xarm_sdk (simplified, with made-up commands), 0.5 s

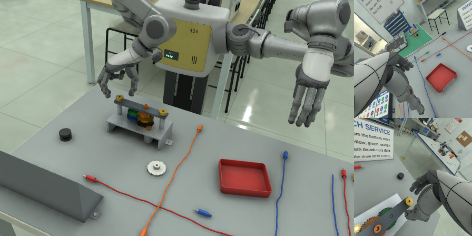R 581 -84 136, 0 0 -100, 36 -93 0, 53, tips 13 16 134, 26 86 136, 7 86 136, -11 43 71. L 601 413 245, 0 0 -100, -100 0 0, 104, tips 9 10 133, 25 -112 135, 6 -113 135, -11 -113 131. Camera 1286 244 648, -78 -15 -61, -27 96 11
right.set_servo_cartesian([581.1, -83.5, 135.9, 179.9, 0.1, 21.3])
right.set_gripper_position(438)
right.move_thumb(12.9, 16.1, 134.0)
right.move_index(26.0, 85.6, 135.9)
right.move_middle(6.6, 86.0, 135.6)
right.move_ring(-10.6, 43.4, 70.9)
left.set_servo_cartesian([601.2, 413.0, 245.1, 179.8, -0.1, -90.0])
left.set_gripper_position(850)
left.move_thumb(8.8, 10.0, 133.1)
left.move_index(24.9, -112.4, 134.9)
left.move_middle(6.5, -112.6, 135.3)
left.move_ring(-11.3, -113.2, 131.3)

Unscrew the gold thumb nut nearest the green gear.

right.set_servo_cartesian([580.8, -83.5, 123.5, 179.8, 0.2, -13.9])
right.set_gripper_position(439)
right.move_thumb(12.8, 15.5, 133.9)
right.move_index(26.0, 85.7, 135.9)
right.move_ring(-10.6, 43.6, 70.6)
left.set_servo_cartesian([600.8, 413.5, 245.2, 179.9, -0.1, -90.0])
